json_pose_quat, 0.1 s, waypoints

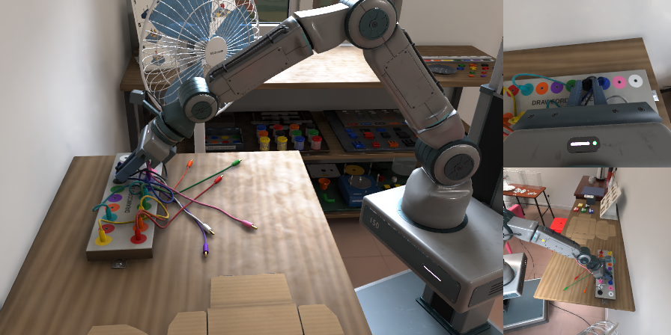R 740 -218 46, 67 -24 -70, -34 -94 0, 19. Camera 869 646 545, -38 -78 -50, -90 43 2
{"arm": {"position": [0.740, -0.218, 0.046], "rotation": [0.065, 0.908, -0.159, 0.382], "gripper": 0.019}}

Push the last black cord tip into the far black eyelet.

{"arm": {"position": [0.745, -0.220, 0.059], "rotation": [0.063, 0.909, -0.160, 0.380], "gripper": 0.014}}
